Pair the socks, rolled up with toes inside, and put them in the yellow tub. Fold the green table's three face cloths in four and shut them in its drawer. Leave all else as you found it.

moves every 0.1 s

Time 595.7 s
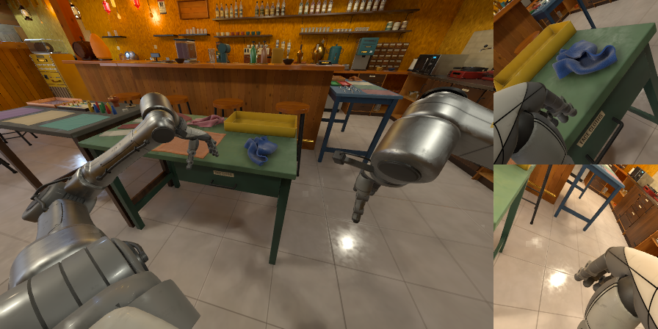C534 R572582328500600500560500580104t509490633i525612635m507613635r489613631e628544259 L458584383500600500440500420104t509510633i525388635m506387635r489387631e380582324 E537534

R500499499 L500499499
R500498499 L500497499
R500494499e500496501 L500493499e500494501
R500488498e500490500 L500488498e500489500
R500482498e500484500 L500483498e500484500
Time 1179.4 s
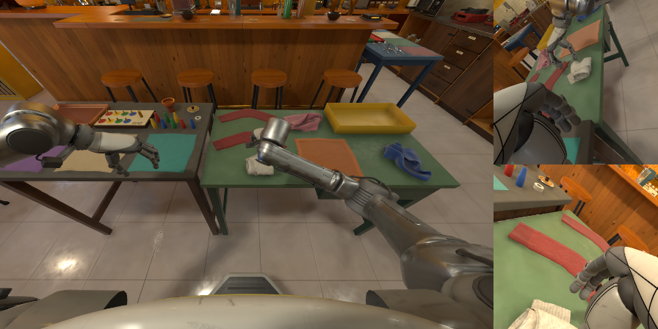C551 R511631380498600507477493597058t513514634i525588635m506588635r488589631e591610308 L414605333500600500413500450069t512492634i525406635m507407635r489406631e345557248 E500550

R505495494499503499500t500499500i500500499m500501500r501500500
R504495494t499496500i500503500m500503500r500503500
R503496495500502500500t500499500i500501500m500500501r500501500
R503497496500502500500t499497500i500504500m500503500r500504500
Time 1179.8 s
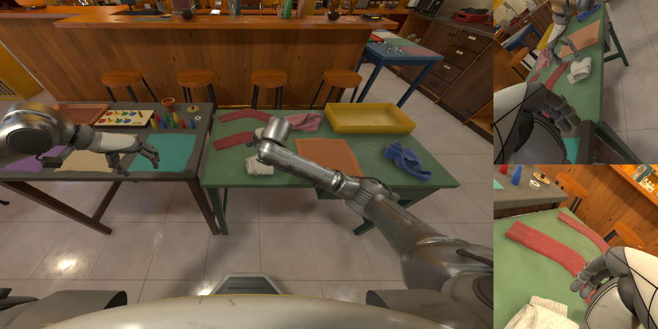C551 R512629378499600506481494598063t512511634i525590635m506590636r489591631e591610308 L414605333500600500413500450069t512492634i525406635m507407635r489406631e345557248 E500550

R503498496t499494500i500506500m500506500r500506500e502497501
Rt499491500i500509500m500509500r500509500
Rt499491500i500508500m500509500r500508500
hold
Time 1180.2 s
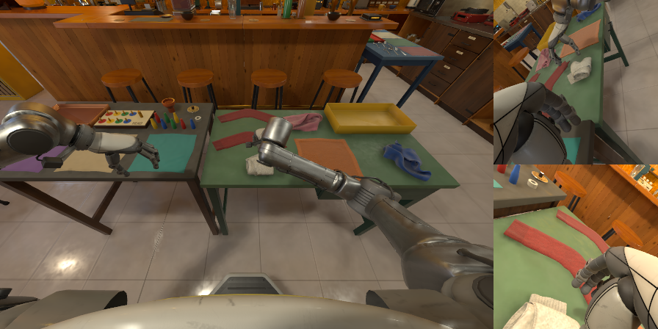C551 R513629377499600506482494598079t511503634i525599635m507599636r489599632e592610308 L414605333500600500413500450069t512492634i525406635m507407635r489406631e345557248 E500550

hold
R502499496501501500500i500501500r500502500
R503500492502501501500t500498500i500503500m500502500r500503500
R503500488503501501500
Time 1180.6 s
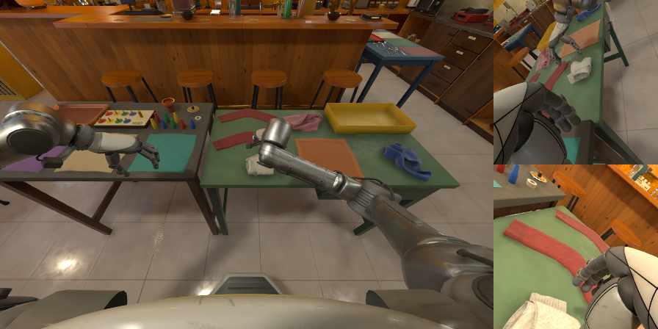C551 R513629376499600507483493598086t510500634i525602635m507602636r489603632e592611307 L414605333500600500413500450069t512492634i525406635m507407635r489406631e345557248 E500550

R504500485504501501500m500502500
R504501482505502501500t500498500i500502500m500503500r500502500
R505503480506503501500i500502500
R504504480507502501500t499496500i500504500m500504500r500504500
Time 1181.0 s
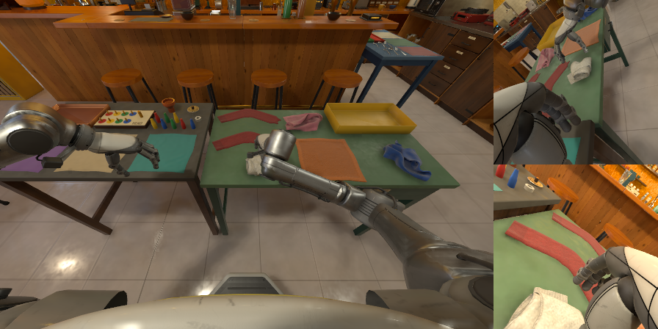C551 R514630369498599514486486598091t510497634i525605635m507605636r489605632e595615301 L414605333500600500413500450069t512492634i525406635m507407635r489406631e345557248 E500550

R504505481507502501500t500498500i500502500m500502500r500502500
R503506483507502500500t499496500i500504500m500504500r500504500
R502506485506503501500t500498500i500502500m500502500
R501507486506502501500t500497500i500503500m500503500r500504500e503509487
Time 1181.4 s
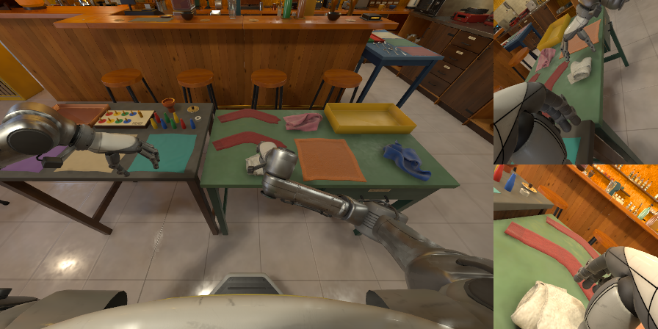C551 R515632363497597524489476596100t509493634i525610635m507609636r489609632e597620294 L414605333500600500413500450069t512492634i525406635m507407635r489406631e345557249 E500550

R501508486506502501500e504508487
R501512487506502500500t500498500m500502500
R501514488505502500500i500501500m500502500r500501500
R501517489505501501500t500499500
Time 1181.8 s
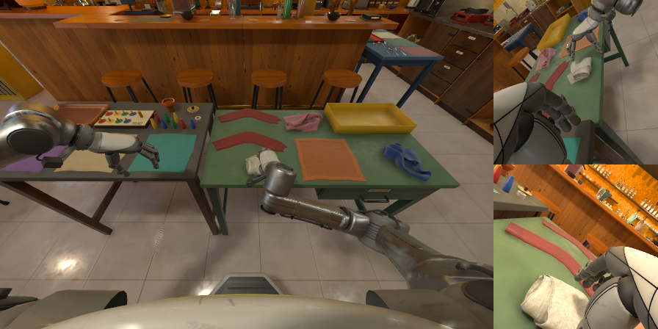C551 R515637358498595532492468594104t509490633i525612635m507611636r489612632e598624288 L414605333500600500413500450069t512492634i525406635m507407635r489406631e345557249 E500550

R501517492505501501500
R501518495504501500500
R501517497503501500500
R501517498503500500500
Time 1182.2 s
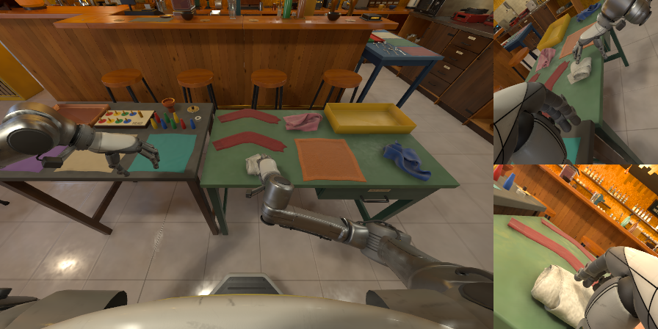C551 R515644357498593538493462592104t509490633i525612635m507612636r489612632e598628282 L414605333500600500413500450069t512492634i525406635m507407635r489406631e345557249 E500550

R501518498503500501500e503504492
R501518499503500501500e502503493
R501518499503500501500e501503492
R500516498503500500500
